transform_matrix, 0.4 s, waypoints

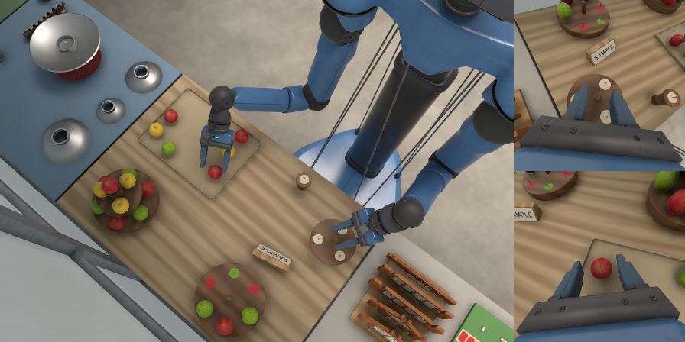R 471 -345 72, 61 30 -73, 44 -90 0, 61. L 429 97 133, 52 -43 -73, -63 -77 0, 40. Base. Camera 760 61 1373, -26 -21 -94, -62 78 0
right matrix: 0.654 0.443 0.613 0.471 0.327 -0.896 0.300 -0.345 0.683 0.004 -0.731 0.072; gripper: 0.061
left matrix: 0.569 -0.634 0.525 0.429 -0.463 -0.774 -0.433 0.097 0.680 0.003 -0.733 0.133; gripper: 0.040
base: 0.000 0.000 0.000

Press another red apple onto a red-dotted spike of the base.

right matrix: 0.654 0.443 0.613 0.481 0.327 -0.896 0.300 -0.340 0.683 0.004 -0.731 0.027
left matrix: 0.569 -0.633 0.525 0.429 -0.463 -0.774 -0.433 0.097 0.680 0.004 -0.733 0.133
